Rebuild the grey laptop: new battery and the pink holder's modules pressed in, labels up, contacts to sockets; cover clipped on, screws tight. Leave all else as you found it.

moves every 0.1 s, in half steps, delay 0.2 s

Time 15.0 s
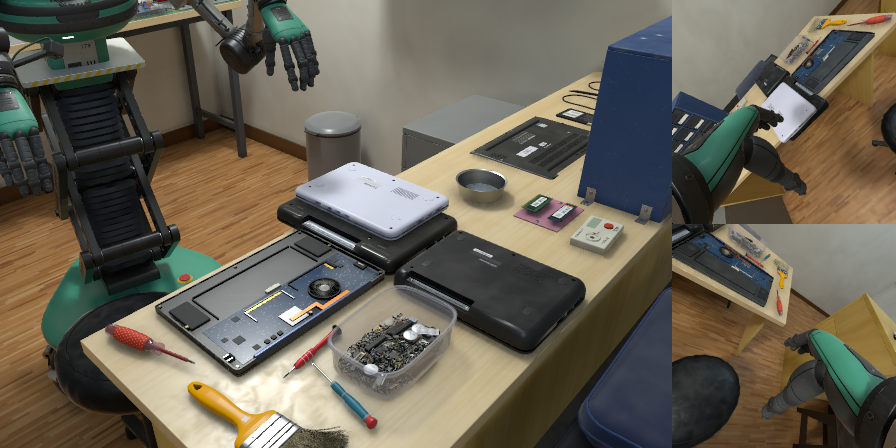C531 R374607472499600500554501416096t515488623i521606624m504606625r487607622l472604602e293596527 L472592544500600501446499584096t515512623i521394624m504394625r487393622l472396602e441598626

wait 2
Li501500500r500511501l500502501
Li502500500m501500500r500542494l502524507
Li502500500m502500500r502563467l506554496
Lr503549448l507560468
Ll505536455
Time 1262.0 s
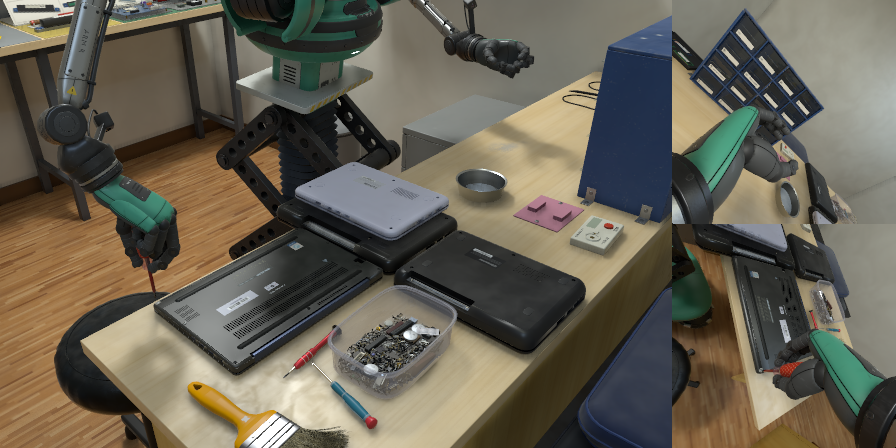C531 R429621428483598492598518511010t516533624i524558625m507556625r490543556l478542551e435507475 L590594575479500402402500521042t515482624i523425626m506425625r490460566l479461560e535562691

R497500503500384500500
R497500503498384499500
R497500503497386500500
R497498503497386500500t503517494i497490496m499496498
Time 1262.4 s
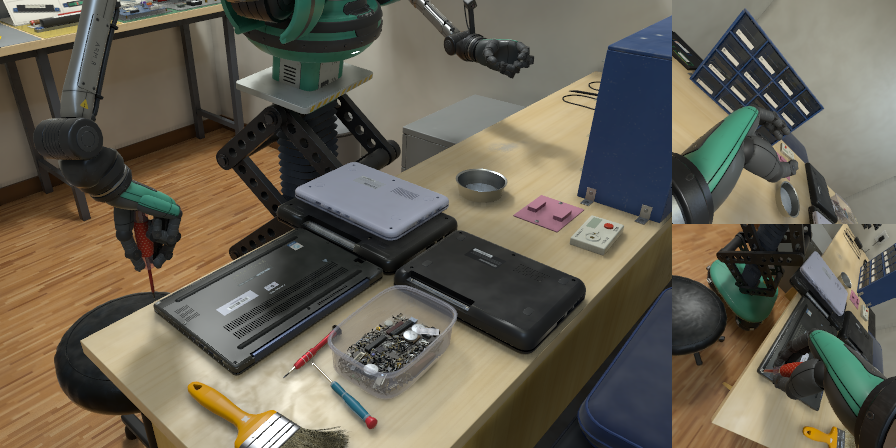C531 R429621429494598482557518580010t516533624i524558625m507556625r490543556l478542551e436511471 L590594575479500402402500521042t515482624i523425626m506425625r490460566l479461560e535562691

R496498502499386502500e524484499
R494500501500386500500
R496500499500386500500
R497500497498386499500
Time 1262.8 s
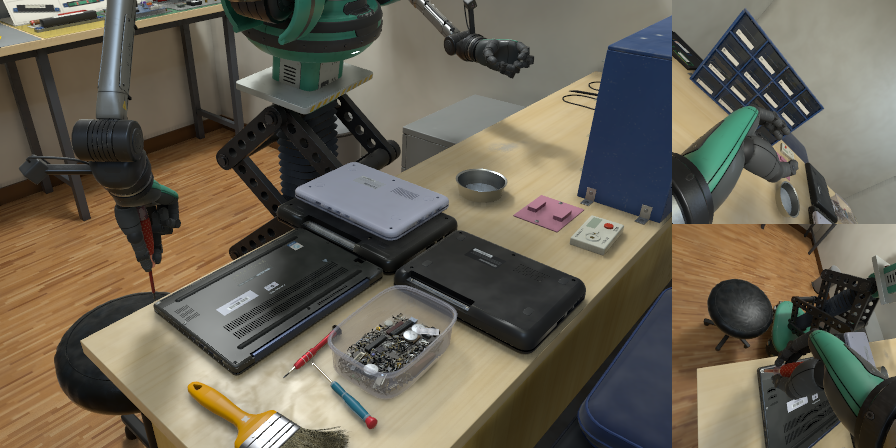C531 R429621429510598484479518596010t516533624i524559625m506556625r490543556l478542551e440509470 L590594575479500402402500521042t515482624i523425626m506425625r490460566l479461560e535562691

R498500499497386500500
R498500499497386500500
R500500497498392499500
R501500498498432499500
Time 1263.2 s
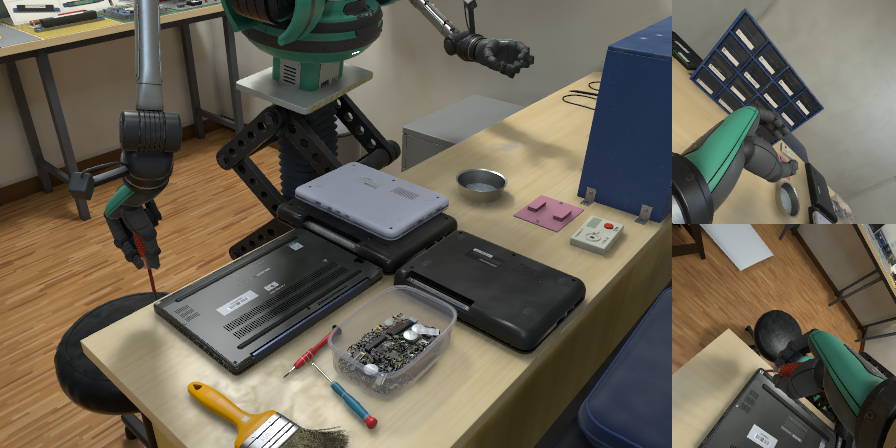C531 R428621429519598497415518549010t516533624i523559625m506556625r490543556l478542551e443504473 L590594575479500402402500521042t515482624i523425626m506425625r490460566l479461560e535562691

R501500498500474500500
hold
R500500500
hold
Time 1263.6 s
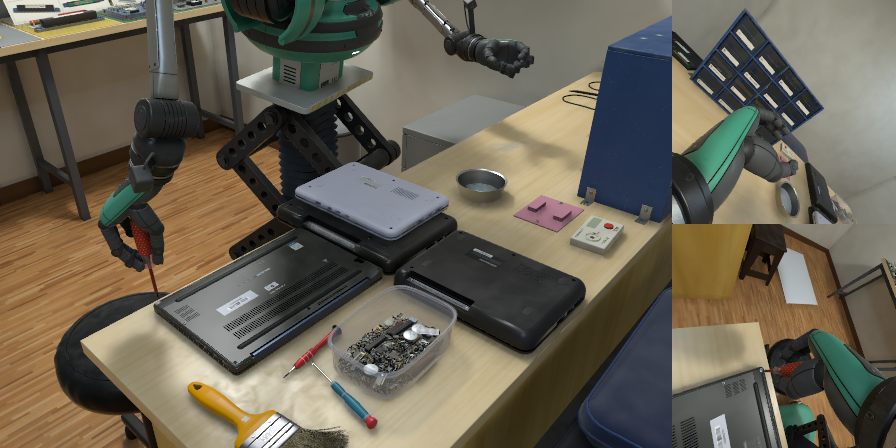C531 R428622430519598507402519500010t516533624i523559625m506556625r490543556l478542551e444500475 L590594575479500402402500521042t515482624i523425626m506425625r490460566l479461560e535562691

R500502500
R500506500
R500508500
R500508500
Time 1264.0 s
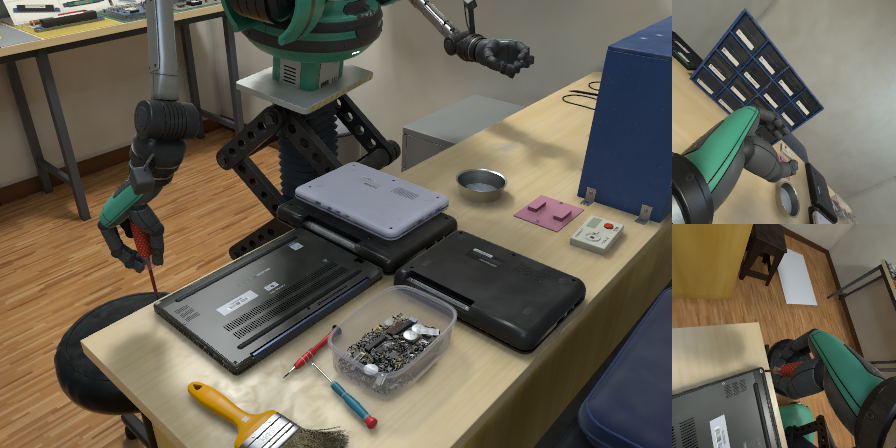C531 R428622429518598507402518500010t516533624i523559625m506556625r490543556l478542551e444500475 L590594575479500402402500521042t515482624i523425626m506425625r490460566l479461560e535562691

hold
hold
hold
R498500499
hold
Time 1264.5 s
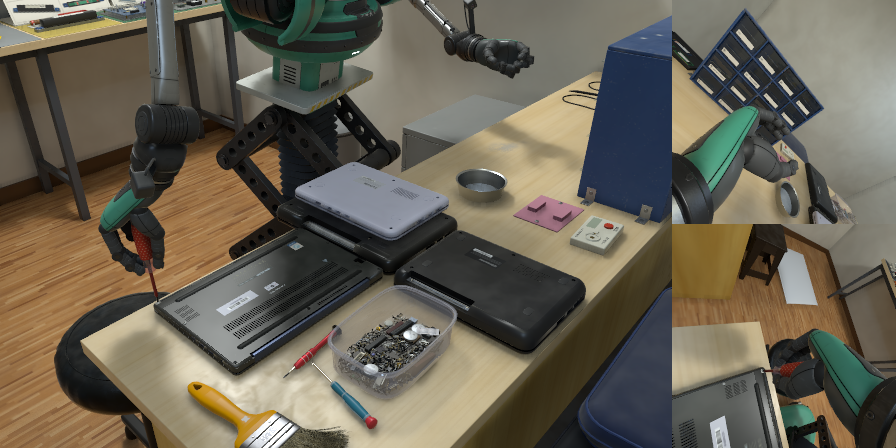C531 R428623429518598507402518500010t516533624i523559625m506556625r490543556l478542551e444501474 L590595575479500402402500521042t515482624i523425626m506425625r490460566l479461560e535562691

hold
Rt501517495i498490497
hold
R500500500500504500500
R502502501500516500500
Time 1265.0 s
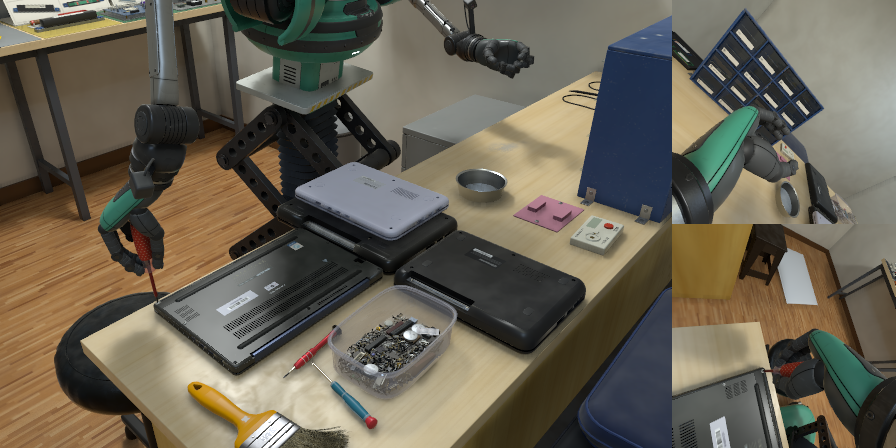C531 R428623429519598507402519500010t516533624i523559625m506556625r490543556l478542551e444501474 L590595575479500402402500521042t515482624i523425626m506425625r490460566l479461560e535562691

R503502500500530500500
R503504500500544500500
R502504501500556500500
R503504503501570498500
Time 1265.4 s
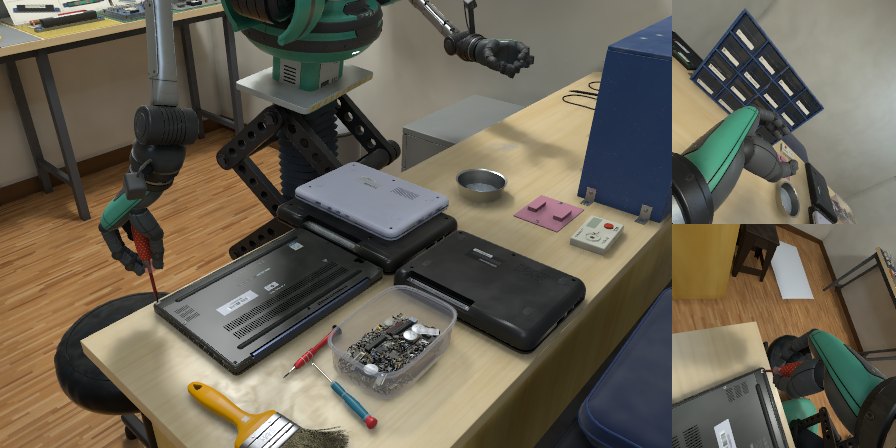C531 R428623429519598505402518511010t516533624i523559626m506556625r490543556l478542551e444502474 L590595575479500402402500521042t515482624i523425626m506425625r490460566l479461560e535562691

R503504503501580498500
R503504503501584498500
R502504501501582498500
R502504501501570498500
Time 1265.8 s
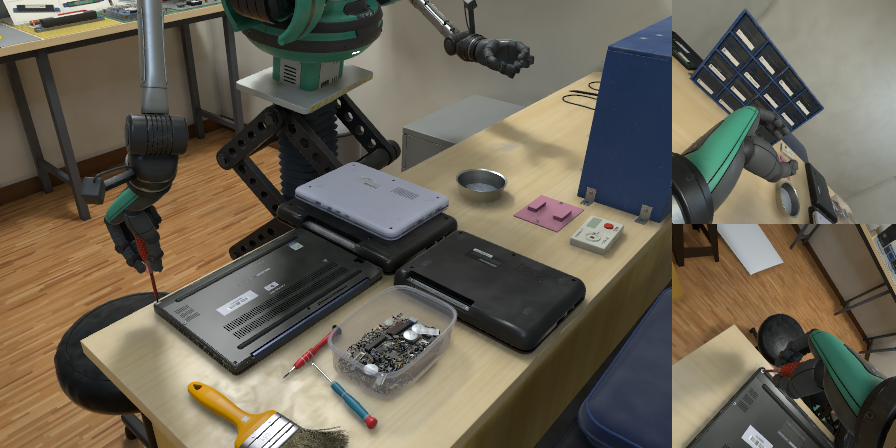C531 R428623430519598495419519555010t515533624i523559626m506556625r490543556l478542551e442506472 L590595575479500402402500521042t515482624i523425626m506425625r490460566l479461560e535562691

R502506501500554500500
R501506498500532500500
hold
hold
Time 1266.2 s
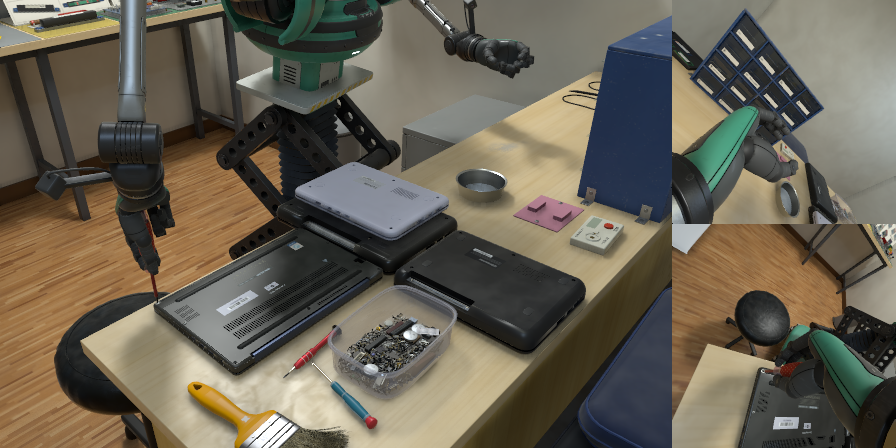C531 R429623430515598486456519588010t515533624i523559626m506556625r490543556l478542551e440509470 L590595575479500402402500521042t515482624i523425626m506425625r490460566l479461560e535562691

R500504500500502500500
R500506500500514500500
R500506500500530500500
R501504498500544500500
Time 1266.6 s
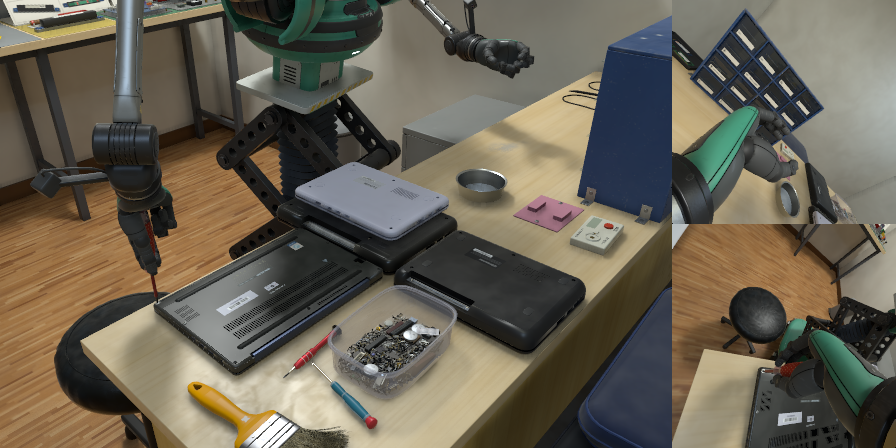C531 R429623430514598485461519590010t515533624i523559626m506556625r490543556l478542551e439510470 L590595575479500402402500521042t515482624i523425626m506425625r490460566l479461560e535562691

R501504498501556498500
R503504497501570498500
R503506497500582500500
R504504498500584500500
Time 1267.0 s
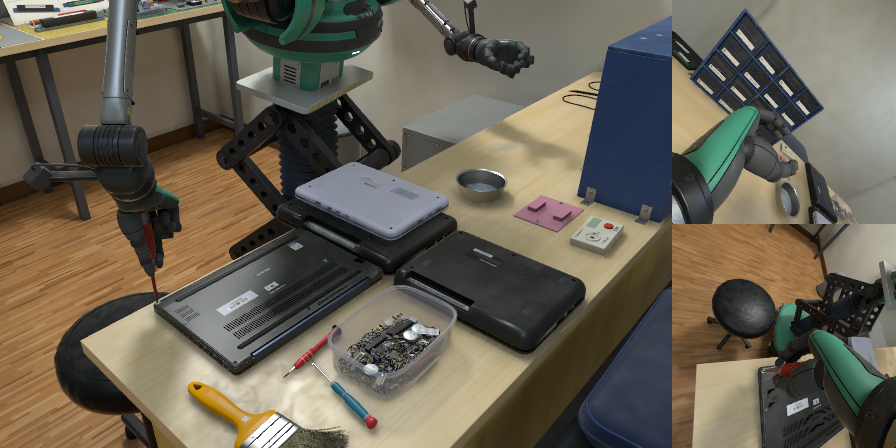C531 R429623429509598482489519598010t515533624i523559626m506556625r490543556l478542551e438511470 L590595575479500402402500521042t515482624i523425626m506425625r490460566l479461560e535562691

R504504498500580500500
R503506497500570500500
R503506497501556498500
R500504497501532498500
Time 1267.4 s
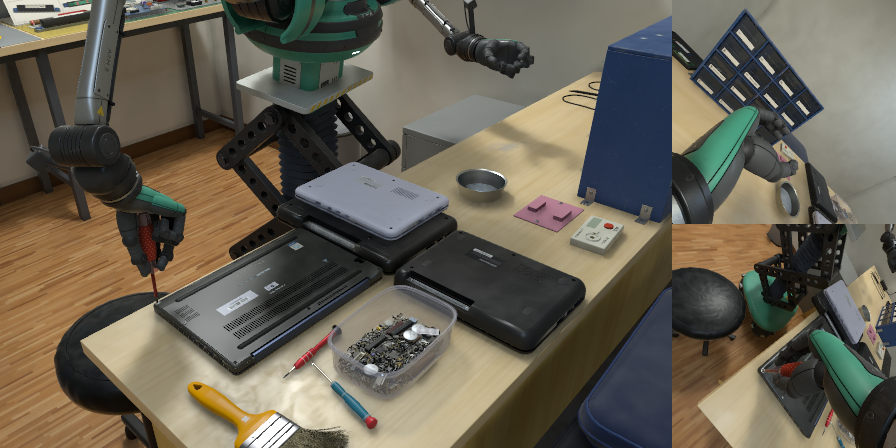C531 R430623429497598480545519587010t515533624i523559626m506556625r490543556l478542551e436512471 L590595575479500402402500521042t515482624i523425626m506425625r490460566l479461560e535562691

R498506499500512500500
hold
hold
R500504500500502500500
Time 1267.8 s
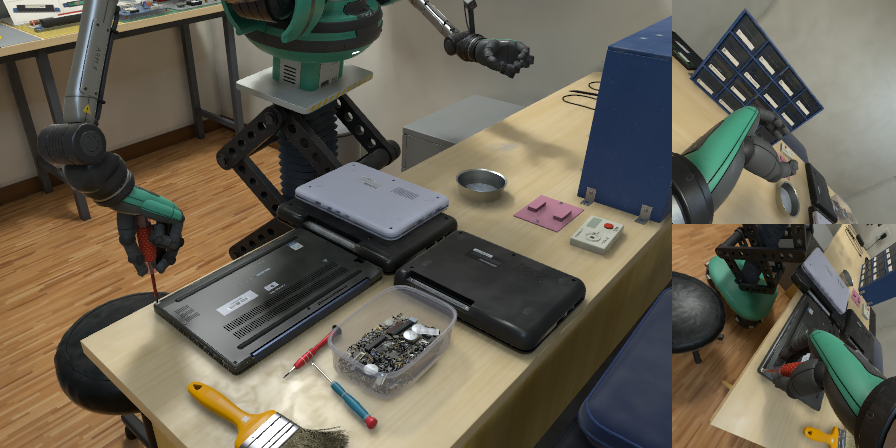C531 R430623428493598481566519573010t515533624i523559626m506556625r490543556l478542551e435512471 L590595575479500402402500521042t515482624i523425626m506425625r490460566l479461560e535562691

R500506500500514500500
R498506499500530500500
R498506499500544500500
R498504499501556498500
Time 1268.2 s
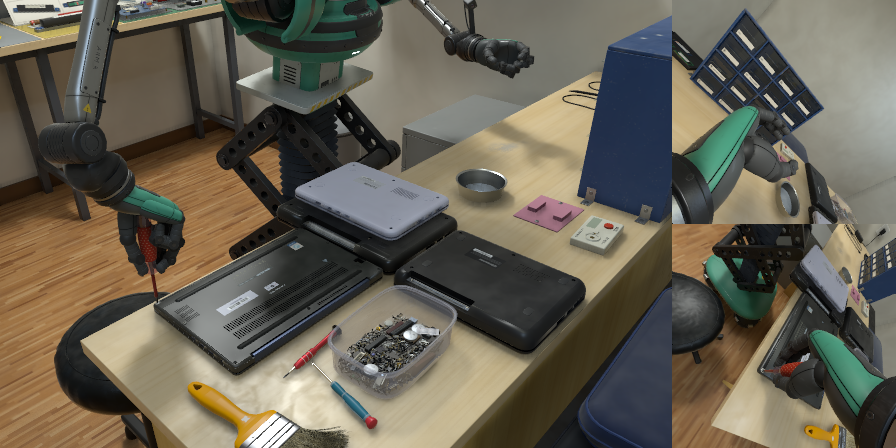C531 R430623429492598482569519570010t515533624i523559626m506556625r490543556l478542551e435511472 L590595575479500402402500521042t515482624i523425626m506425625r490460566l479461560e535562691

R498504499501570498500
R498504496502582501500
R498506496502584501500
R497504497502582501500
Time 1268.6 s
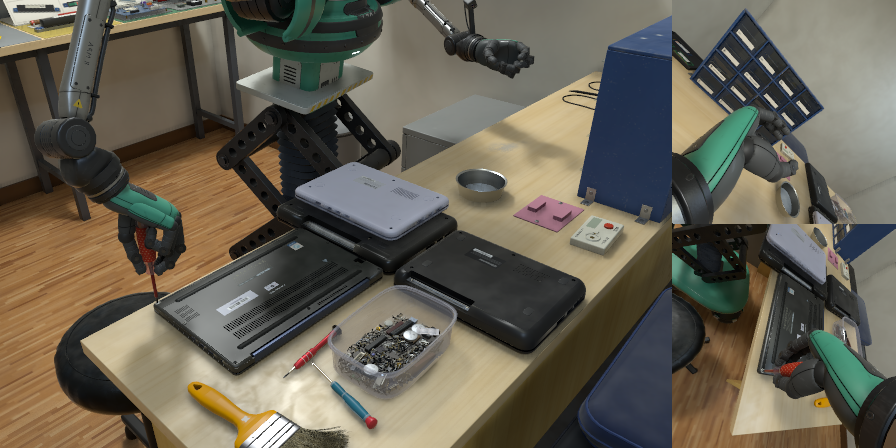C531 R430623428486598486591519538010t515533624i523559626m506556625r490543556l478542551e434510473 L590595575479500402402500521042t515482624i523425626m506425625r490460566l479461560e535562691

R497504500500570500500
R497504500500554500500
R497504500500532500500
hold
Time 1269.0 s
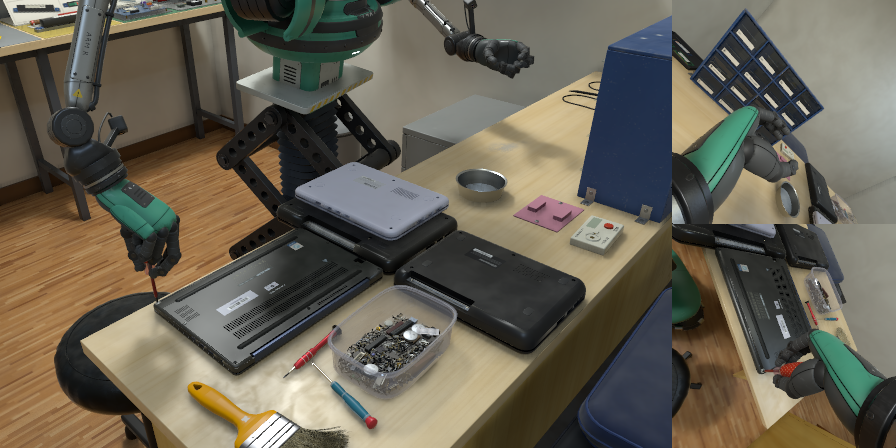C531 R429623428480598496597519483010t515533624i523559626m506556625r490543556l478542551e433506477 L590595575479500402402500521042t515482624i523425626m506425625r490460566l479461560e535562691

hold
R499504502502502501500
R499506502502514501500
R500506500500530500500
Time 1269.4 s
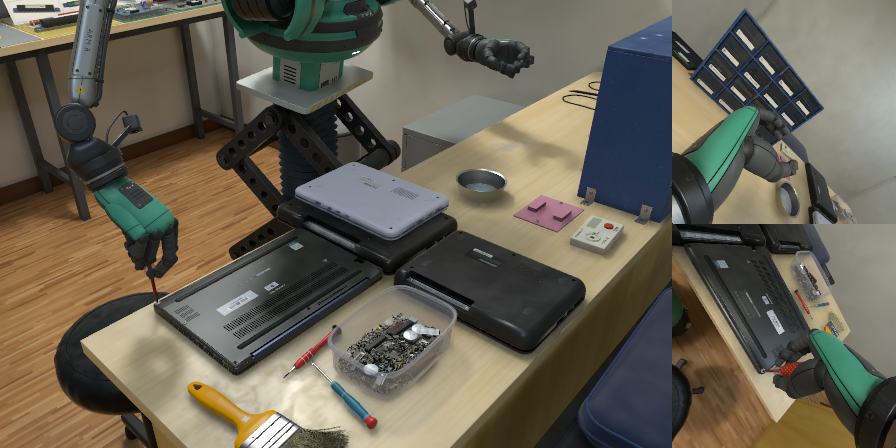C531 R429623428480598499593519469010t515533624i523559626m506556625r490543556l478542551e433505478 L590595575479500402402500521042t515482624i523425626m506425625r490460566l479461560e535562691

R497504500500546500500
R497504500502558501500
R497506500502570501500
R497506500500580500500
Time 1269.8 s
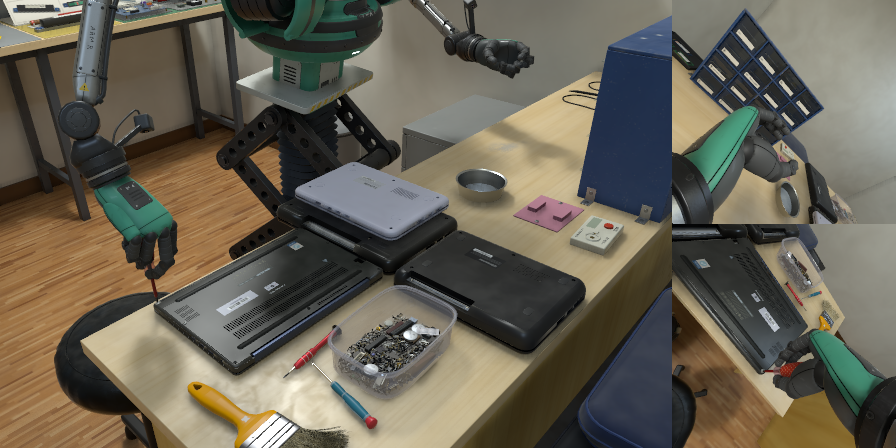C531 R429623428480598503585519452010t515533624i523559626m506556625r490543556l478542551e433503479 L590595575479500402402500521042t515482624i523425626m506425625r490460566l479461560e535562691

R497504500500584500500
R497504500503580500500
R497504500503570500500
R499504502502556501500
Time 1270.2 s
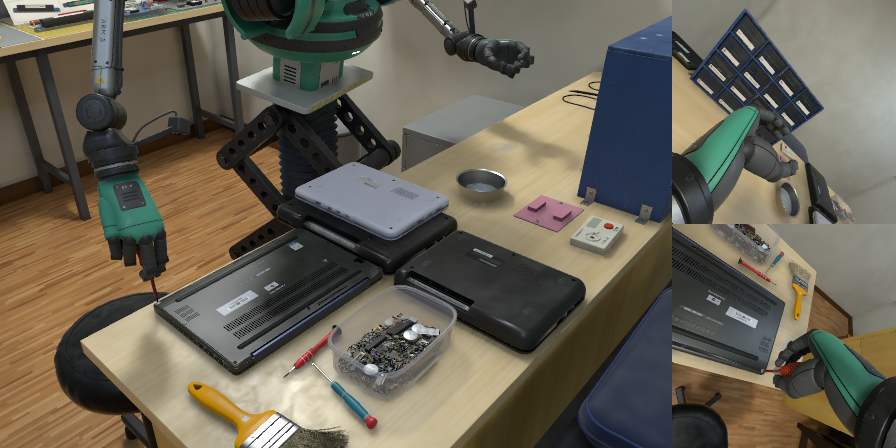C531 R429623428484598513547519414010t515533624i523559626m506556625r490543556l478542551e432500483 L590595575479500402402500521042t515482624i523425626m506425625r490460566l479461560e535562691

R500504503500532500500
hold
hold
hold
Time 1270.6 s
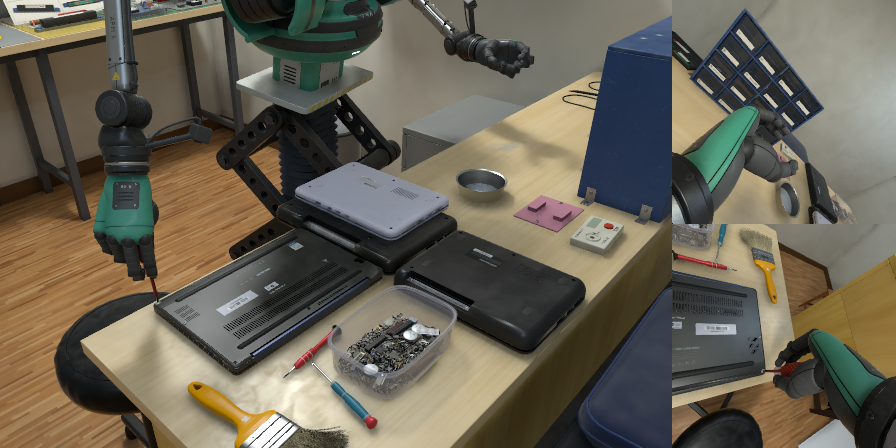C531 R428623428491598518511519402010t515533624i523559626m506556625r490543556l478542551e428500487 L590595575479500402402500521042t515482624i523425626m506425625r490460566l479461560e535562691

R499494502
R499486502502492501500
R501486498500454500500
R504494501498412499500
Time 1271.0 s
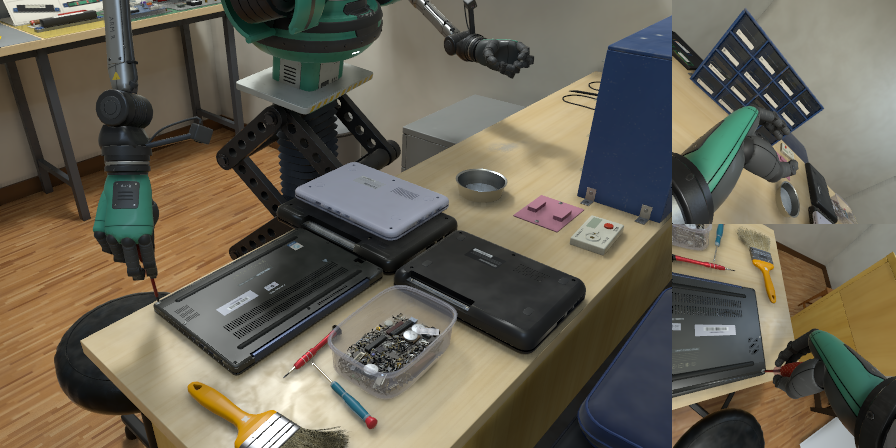C531 R428623428491598518510519402010t515533624i523559626m506556625r490543556l478542551e428500487 L590595575479500402402500521042t515482624i523425626m506425625r490460566l479461560e535562691

R505500504498390499500
R502500504500386497500
R501500506501384498500
R501500506500384500500
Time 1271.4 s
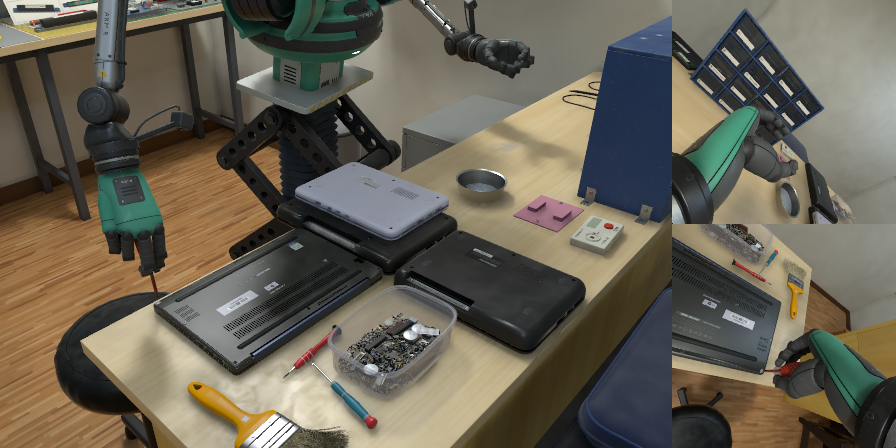C531 R429621428483598511558519421010t515533624i523559626m506556625r490543556l478542551e435499482 L590595575479500402402500521042t515482624i523425626m506425625r490460566l479461560e535562691

R501500506498384499500
R499500504501386498500
R496500505501386498500
R497500503500384500500
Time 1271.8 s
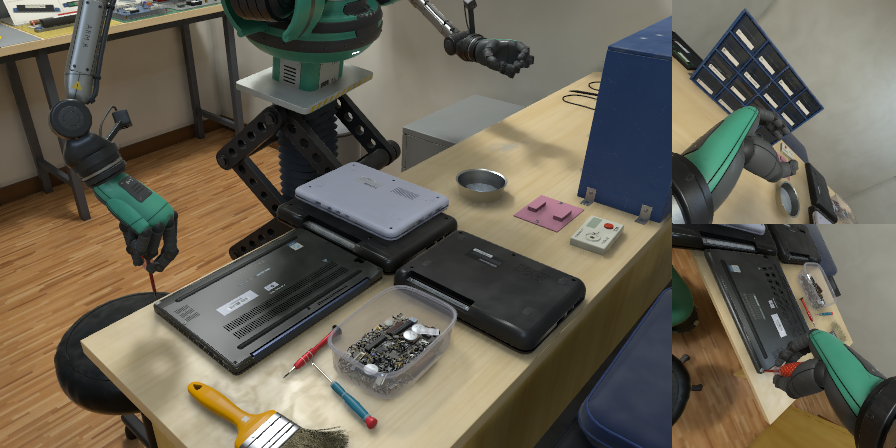C531 R429621428481598495598519491010t515533624i523559626m506556625r490543556l478542551e435505477 L590595575479500402402500521042t515482624i523425626m506425625r490460566l479461560e535562691

R497500503500384500500
R497500503500386500500
R496500502500386500500
R497500500500386500500
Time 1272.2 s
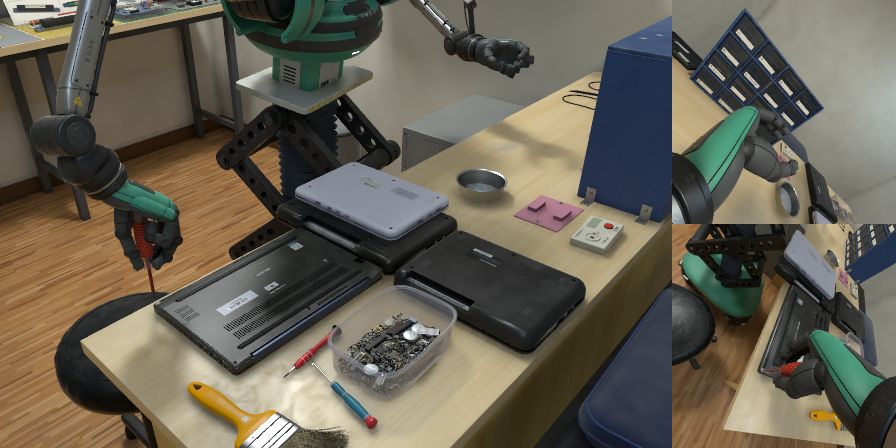C531 R429621429491598483572518567010t515533624i523559626m506556625r490543556l478542551e435510472 L590594575479500402402500521042t515482624i523425626m506425625r490460566l479461560e535562691

R496500499500386500500
R497500497500386500500
R498498499500384500500
R498498499499384502500
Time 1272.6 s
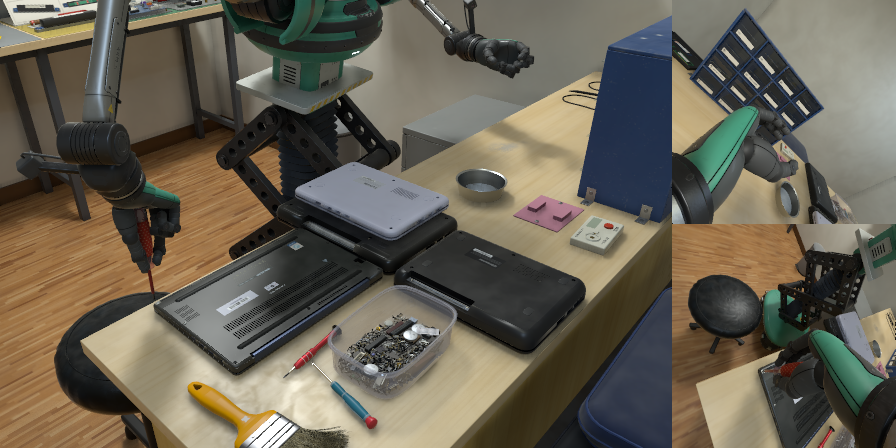C531 R428622429507598483499518598010t515533624i523559626m506556625r490543556l478542551e438511470 L590594575479500402402500521042t515482624i523425626m506425625r490460566l479461560e535562691

R498500499499386502500
R500500497498386499500e523468513
R500500497498386499500
R500500497497394500500
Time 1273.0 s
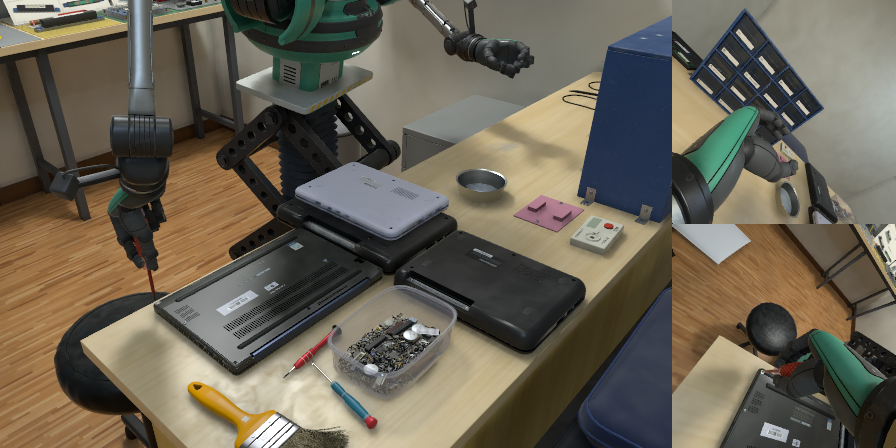C531 R428622429517598494426517565010t515533624i523559626m506556625r490543556l478542551e441506472 L590594575479500402402500521042t515482624i523425626m506425625r490460566l479461560e535562691

R501500498499432502500
hold
hold
R500500500
